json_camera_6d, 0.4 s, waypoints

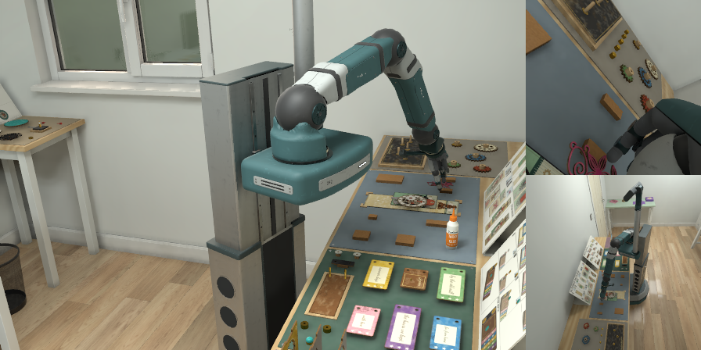R 582 23 1865, 26 93 27, 49 -37 79, 28, tips 15 16 125, 16 74 125, 6 43 71. Base. Camera 807, -6 -93 -37
{"arm": {"position": [0.582, 0.023, 1.865], "rotation": [-0.834, 0.073, 0.547, 0.487, -0.371, 0.791], "gripper": 0.028, "thumb": [0.015, 0.016, 0.125], "index": [0.016, 0.074, 0.125], "middle": [0.006, 0.043, 0.071]}, "base": [0.000, 0.000, 0.000]}

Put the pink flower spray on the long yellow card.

{"arm": {"position": [0.582, 0.024, 1.864], "rotation": [-0.834, 0.074, 0.548, 0.487, -0.370, 0.791], "gripper": 0.013, "thumb": [0.016, 0.019, 0.124], "index": [0.016, 0.072, 0.125], "middle": [0.006, 0.043, 0.071]}, "base": [-0.063, 0.003, -0.108]}
